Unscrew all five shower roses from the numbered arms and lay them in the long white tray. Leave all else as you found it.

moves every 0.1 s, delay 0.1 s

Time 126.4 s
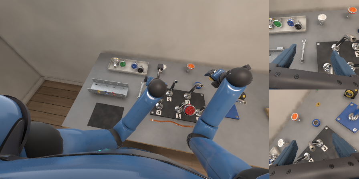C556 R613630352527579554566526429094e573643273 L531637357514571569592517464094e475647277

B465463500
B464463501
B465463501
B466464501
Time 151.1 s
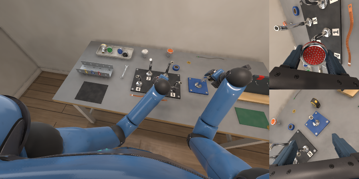C556 R613630352527580554566526429094e573643272 L540651368513571570459568439064e478645280

L502497496492459459500
L502496495492459460500
L502496495493462462500
L502496495496477476500
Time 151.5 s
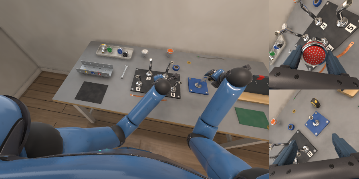C556 R613630352527580554566526429094e573643272 L540651367513571569544559432064e478645280

L501495496499492491500
hold
hold
L501495496501501500512
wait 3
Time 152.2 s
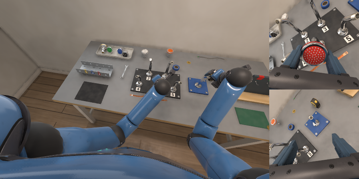C556 R613630352527580554566526429094e573643272 L540651367513571569561549438064e477645280

hold
hold
L500501500500503503500
L500501501503518517500
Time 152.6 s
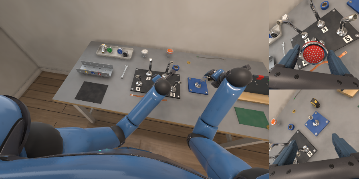C556 R613630352527579554566526429094e573643273 L540650367514570570560550438076e478645281

L500501501506533533500
L500500500508540540500
L501499499508541540500
L500500499508541540500
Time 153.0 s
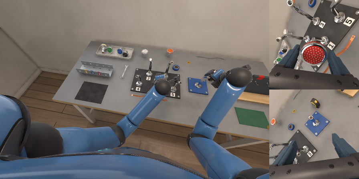C556 R613630352527580554566526429094e573643272 L540650367513571569506569428076e478645280

L500500500508542541500
L500500501508542541500
L500500501508541540500
L500500500508541541500
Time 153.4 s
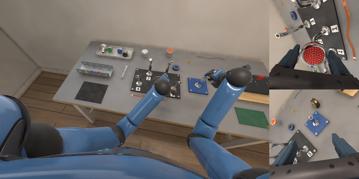C556 R613630352527579554566526429094e573643273 L541650367514570570427555459076e478645280

L500500500508541541500
L500500500507541540500
L500500500507541540500
L500500501508541541500
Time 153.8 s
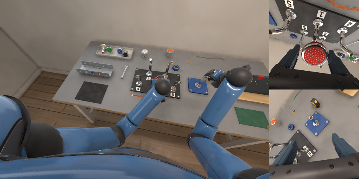C556 R613630352527579554566526429094e573643273 L541651367514571569402500520076e478645280

L500500501509541541500
L500500500508541541500
L500500500508541540500
L500500500508542540500
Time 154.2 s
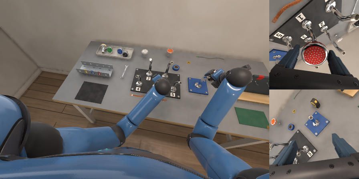C556 R613630352527579554566526429094e573643273 L541651367513571569450444566076e478645280

L499500500508541541500
L499500500508541541500
L500500500508541541500
L500500500508541540500
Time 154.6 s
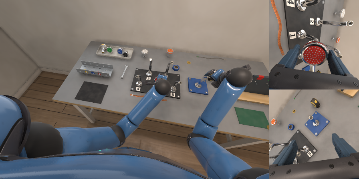C556 R613630352527579554566526429094e573643273 L541651368514571569535431563076e478645280

L500500500507538537478
L500500500505524523500
L500500500502509508500
hold
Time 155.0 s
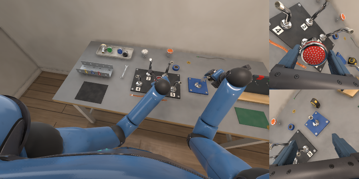C556 R613630352527579554566526429094e573643273 L541651368514571569588460523076e477645280

hold
L500499500500499500500
L500499500499497497500
L500499500496482483500
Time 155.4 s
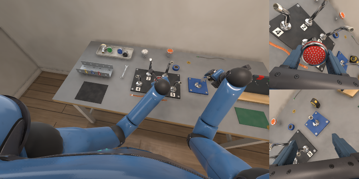C556 R613630352527579554566526429094e573643273 L541651368514571569589460523064e477645280

L500499500494466468500
L500499500492460461500
L500499500492459460500
L499500500492458460500
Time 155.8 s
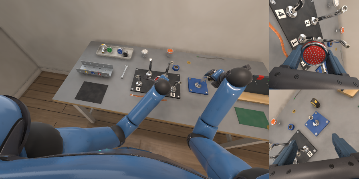C556 R613630352527579554566526429094e573643273 L541651368514571569549434557064e477645280

L499500499492459460500
L499500499492459460500
L499500499492459459500
L499501499492459459500
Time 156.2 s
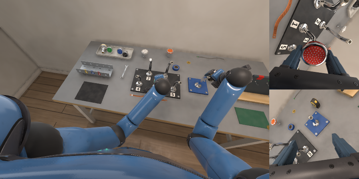C556 R613630352527579554566526429094e573643272 L541651368514571570464438570064e478645280

L500501499492459459500
L500501498491459459500
L500501498491459460500
L500501498491459459500
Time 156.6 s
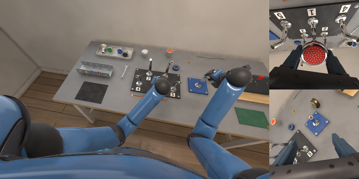C556 R613630352527579554566526429094e573643273 L541651368514570570403496523064e478645281

L501501498492459459500
L501501497492459460500
L501500497492459459500
L501500497492459459500
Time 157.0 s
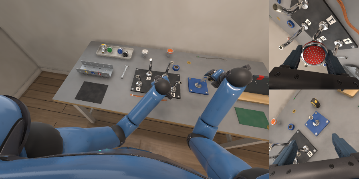C556 R613630352527579554566526429094e574643272 L540651368513570570417547468064e478645281

L501499496492460459500
L502498496492459459500
L502497496492459459500
L502497496493459459500
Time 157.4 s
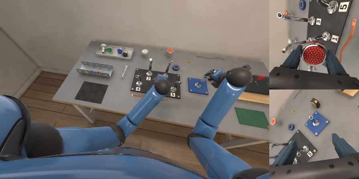C556 R613630352527580554566526429094e573643272 L540651367513571569491570430064e478645280

L502496495493462462500
L501496496496477476500
L501498498499492492500
hold
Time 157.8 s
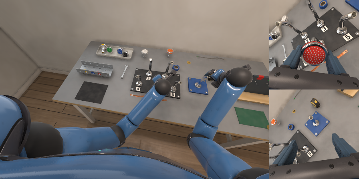C556 R613630352527579554566526429094e573643273 L540650366514571569559550437064e477645280

L500500501500500500500
L499498499
L498491492
L495484485
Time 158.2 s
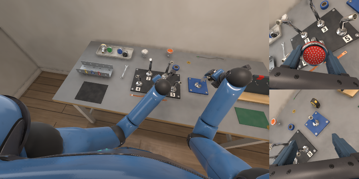C556 R613630352527580554566526429094e573643272 L540649366514571569560550437064e478645280

L484479487499497497500
L473479494497494495500
L465486508496493494500
L461494519496493494500
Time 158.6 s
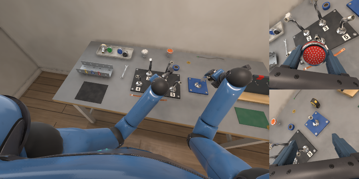C556 R613630352527579554566526429094e573643273 L534642362514572568565546439064e476646279

L460499524496492494500
L463499523497492494500
L468498518498494495500
L475497513499495497500
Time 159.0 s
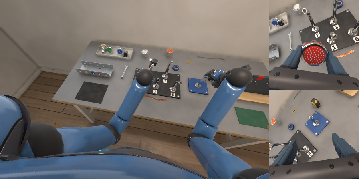C556 R613630352527580554566526429094e573643272 L517641371513574565575535444064e470646283

L486497507500497498500
hold
hold
hold
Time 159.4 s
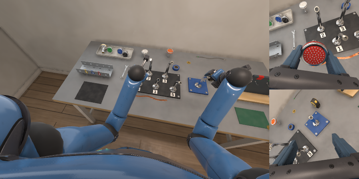C556 R613630352527579554566526429094e573643273 L510640375513575565579532447064e468646285

hold
hold
B503501500
B507502500
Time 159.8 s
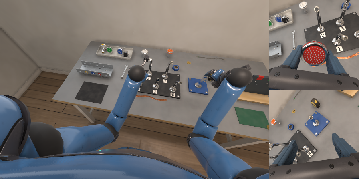C556 R613630352527579554566526429094e573643273 L510640375513574565579532447064e468646285

B512504500
B517505500
B522506500
B525507500
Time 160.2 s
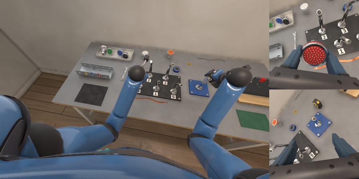C556 R613630352527579555566526429094e573643272 L510640375513574566579532447064e468646284

B528508500
B531509499
B533510499
B534510500
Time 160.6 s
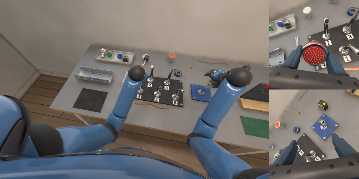C556 R613630352527579554566526429094e573643273 L510640375513574565579532447064e468646285

B535510500
B536510500
B535510500
B533510500
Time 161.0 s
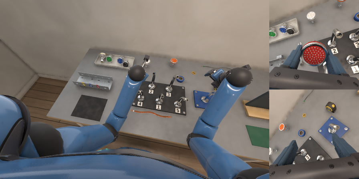C556 R613630352527579554566526429094e574643270 L510640375513575565579532447064e468646282

B531509499
B528508499
B525507500
B521506500
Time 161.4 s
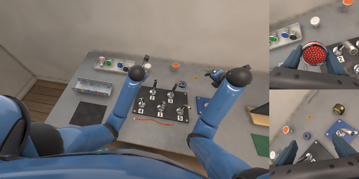C556 R613630352527580554566526429094e574643271 L510640374513575565579532447064e468646283

B516505500
B512504500
B507502500
hold
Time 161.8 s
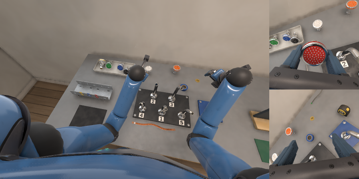C556 R613630352527580554566526429094e573643272 L510640374513575565579532447064e468646284

hold
L492501506500498499500
L482505517499497497500
L473508528498495495500
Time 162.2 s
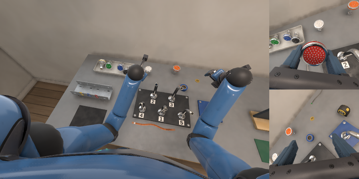C556 R613630352527579554566526429094e573643273 L508640377513575565580531449064e467646286

L467510533497494495500
L465508534497493495500
L465506533497493495500
L466506533497493495500
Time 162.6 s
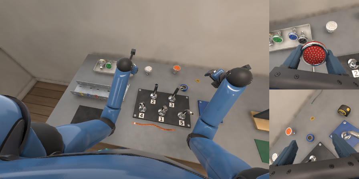C556 R613630352527580554566526429094e574643272 L494645391513577563587522455064e464645291

L466506533497493495500
L466506533497493495500
L465507534497493496500
L465507534497493496500
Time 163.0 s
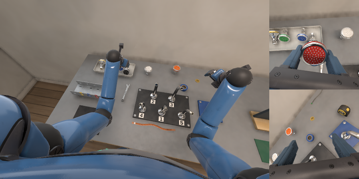C556 R613630352527579554566526429094e573643273 L479648406512579560592513464064e459641301

L466508533497494496500
L466509532498494496500
L467512532498493496500
L469517530498493496500
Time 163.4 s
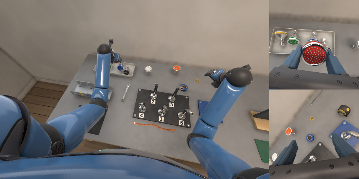C556 R613630352527579554566526429094e573643273 L462653423512581557596505474064e452632314

L473521527499494496500
L482523518499496497500
L491520509500498499500
L497512502
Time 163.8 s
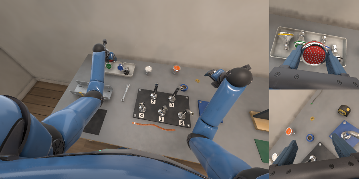C556 R613630352527579554566526429094e574643272 L454662431512582556598500480064e448627319

L500503499
L501499499
hold
L500502500500499500505
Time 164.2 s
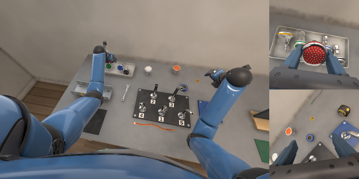C556 R613630352527579554566526429094e573643273 L453664432511582556598500480064e448627320

L500514501
L501528502500499499500
L501538502500498498500
L500541501500498499500
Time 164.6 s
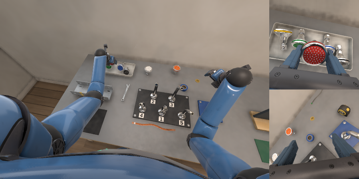C556 R613630352527579554566526429094e573643273 L453673433511582556598499482064e448627319

L500531499500500500500
L500518498500502501500
L499510496
L499507494
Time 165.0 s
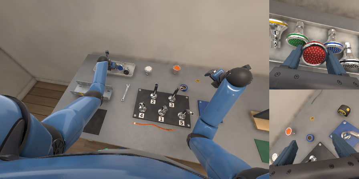C556 R613630352527580554566526429094e573643272 L453685432511582556598499481064e448627320

L499512495500500501500
L499517498
L500518500
L500515500
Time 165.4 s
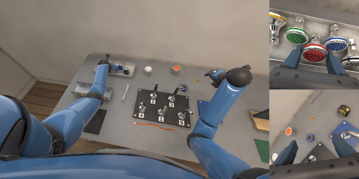C556 R613630352527579554566526429094e573643273 L453690431511582557598500481064e448628319

L500509498
hold
L500500499
hold
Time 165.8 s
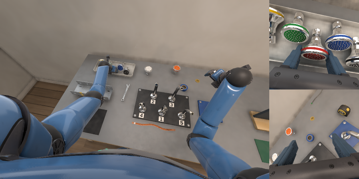C556 R613630352527579554566526429094e573643273 L453693431511582556598500481064e448627320

L500500500500500500510
L500500500500500500508
hold
hold
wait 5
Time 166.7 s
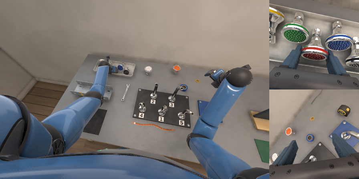C556 R613630352527579554566526429094e573643273 L453693431511582556598500481072e448627320

hold
L500498500
L500488500
L500476500
L500464500
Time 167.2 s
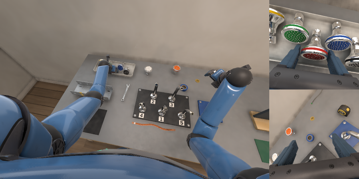C556 R613630352527579554566526429094e573643273 L453691431511582556598500481072e448628319

L499457499500500500522
L498457493500501500500
L497462486
L496468478500501501500
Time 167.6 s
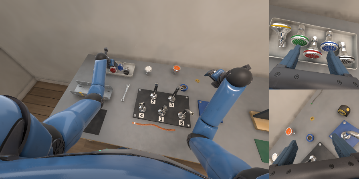C556 R613630352527579554566526429094e573643273 L453674430511582557598500481079e448630316

L495472472
L494476468
L494478468
L495480472499501500500
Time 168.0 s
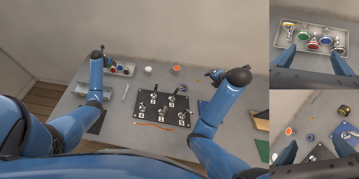C556 R613630352527579554566526429094e573643273 L450660416510582557598501480094e447638306

L496484479
L498491488
hold
hold
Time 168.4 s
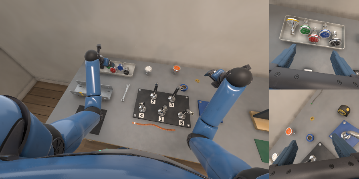C556 R613630352527579554566526429094e573643273 L449654409511582556598501479094e446640303

hold
hold
hold
hold
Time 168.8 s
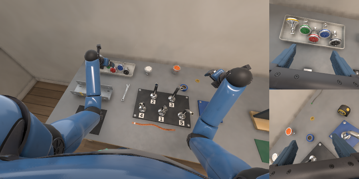C556 R613630352527579554566526429094e573643273 L449654409511582556598501479094e446640303

hold
hold
hold
hold
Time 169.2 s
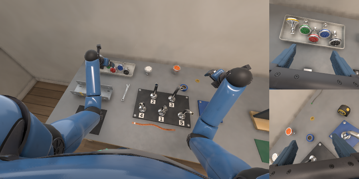C556 R613630352527579554566526429094e573643273 L449654409511582556598501479094e446640303

hold
